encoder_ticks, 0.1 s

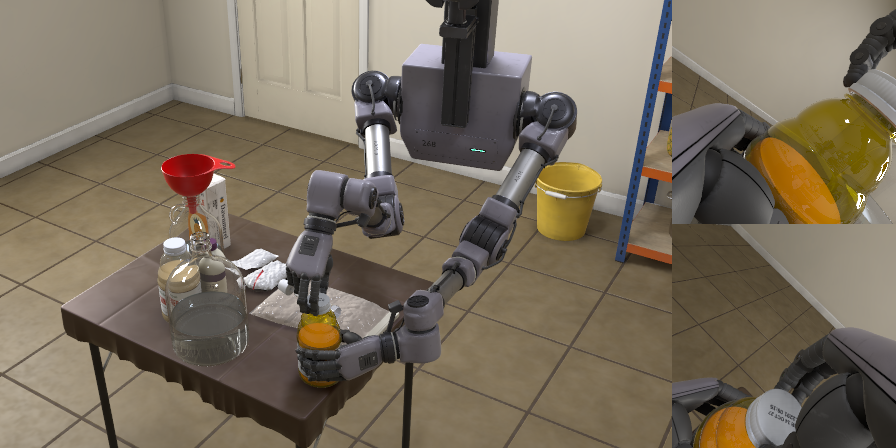R joints 50 -18 81 -18 -95 3, 665 -138 193, 0 0 -100, 100 -1 0, 40, tips 15 19 124, 23 75 125, 5 74 125, -11 40 62, -27 38 56. L joints 44 -17 47 68 -53 3, 665 -146 83, -19 -97 -14, -98 19 0, 81, tips 16 8 124, 24 -89 126, 5 -86 128, -15 -89 122, -37 -91 108. Torso joints 363. Base. Camera 1912 368 1146, -81 -30 -50, -34 94 -1
2621,1838,2973,1842,966,2082,40,15,19,124,23,75,125,5,74,125,-11,40,62,-27,38,56,2554,1855,2584,2820,1446,2085,81,16,8,124,24,-89,126,5,-86,128,-15,-89,122,-37,-91,108,363,0,0,2048

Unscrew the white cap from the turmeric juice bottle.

2634,1888,2987,2010,933,1929,25,16,39,120,22,64,123,5,63,122,-11,40,60,-27,38,55,2558,1856,2576,2822,1447,2085,66,15,-28,127,27,-77,127,6,-61,122,-15,-86,122,-52,-87,106,363,0,0,2048
